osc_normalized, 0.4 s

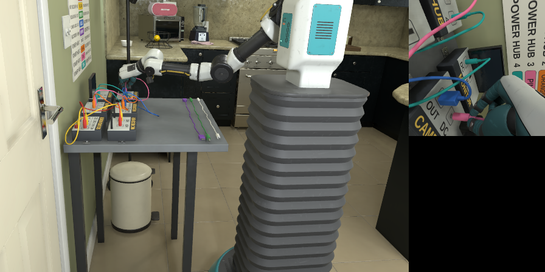R 624 -545 939, 14 -63 -76, 99 11 9, 0, tips 15 39 124, 17 54 126, 7 44 66, -10 40 59, -21 40 53. Base. Camera 543 1217 1338, -16 -93 -34, -99 15 6

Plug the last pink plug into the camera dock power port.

[-0.009, 0.011, -0.043, 0.000, 0.000, 0.000, 1.00, 0.000, 0.000, 0.000, 0.000, 0.000, 0.000, 0.000, 0.000, -0.015, 0.001, 0.006, -0.007, -0.002, 0.005, -0.007, 0.000, 0.000, 0.000]
